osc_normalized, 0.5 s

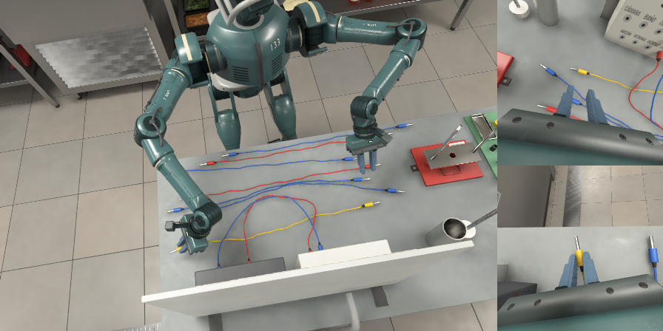R 600 -407 55, 6 -57 -82, -99 -10 0, 12. L 551 229 121, 57 0 -82, 0 -100 0, 24. Base. Camera 932 -204 1125, -45 7 -89, 28 96 -7

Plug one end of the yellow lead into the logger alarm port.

[0.027, 0.115, 0.107, 0.006, 0.004, 0.550, 0.99, 0.000, 0.000, 0.000, 0.000, 0.000, 0.000, 0.56, 0.000, 0.000, 0.000]
